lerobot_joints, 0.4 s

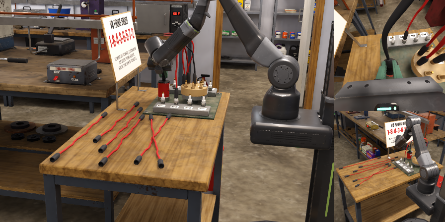R joints 6 50 86 -58 57 125, 600 -254 139, -3 -71 -70, -100 3 0, 16. Torso joints 498. Base. Camera 190 1677 576, 19 -94 -30, -98 -20 2
{"j1.pos": 6.3, "j2.pos": 50.1, "j3.pos": 86.1, "j4.pos": -58.0, "j5.pos": 57.1, "j6.pos": 124.7, "grip.pos": 15, "t1.pos": 498.2, "forward.pos": 0.0, "left.pos": 0.0, "turn_left.pos": 0.0}

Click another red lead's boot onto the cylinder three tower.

{"j1.pos": 6.3, "j2.pos": 50.0, "j3.pos": 86.1, "j4.pos": -58.0, "j5.pos": 57.3, "j6.pos": 124.6, "grip.pos": 26, "t1.pos": 498.5, "forward.pos": -0.2, "left.pos": 0.1, "turn_left.pos": 0.0}
